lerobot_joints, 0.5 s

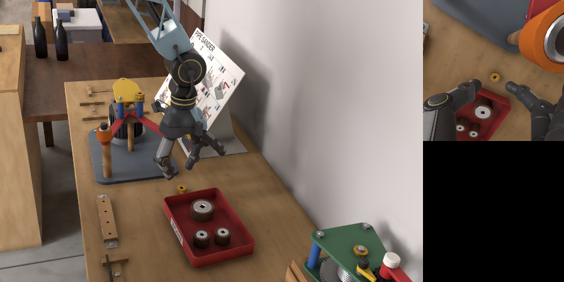R joints 19 35 -12 114 12 33 -27, 581 -287 919, -1 0 -100, 98 -20 -1, 45, tips 0 -35 176, 30 125 157, 0 33 178, -30 125 157. Torso joints 537. Camera -220 -833 1572, 75 43 -51, 53 -84 7
{"j1.pos": 19.4, "j2.pos": 34.8, "j3.pos": -11.6, "j4.pos": 114.0, "j5.pos": 11.7, "j6.pos": 32.6, "j7.pos": -27.5, "grip.pos": 29, "thumb_x.pos": 0.0, "thumb_y.pos": -35.0, "thumb_z.pos": 176.1, "index_x.pos": 30.3, "index_y.pos": 124.8, "index_z.pos": 156.8, "middle_x.pos": 0.0, "middle_y.pos": 33.1, "middle_z.pos": 178.4, "ring_x.pos": -30.3, "ring_y.pos": 124.9, "ring_z.pos": 156.6, "t1.pos": 537.4}

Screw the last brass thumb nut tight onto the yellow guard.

{"j1.pos": 23.2, "j2.pos": 37.2, "j3.pos": -7.7, "j4.pos": 113.2, "j5.pos": 9.0, "j6.pos": 30.1, "j7.pos": -37.8, "grip.pos": 29, "thumb_x.pos": 0.0, "thumb_y.pos": -36.2, "thumb_z.pos": 175.7, "index_x.pos": 30.3, "index_y.pos": 124.3, "index_z.pos": 157.2, "middle_x.pos": 0.0, "middle_y.pos": 32.7, "middle_z.pos": 178.3, "ring_x.pos": -30.3, "ring_y.pos": 124.9, "ring_z.pos": 156.6, "t1.pos": 537.5}
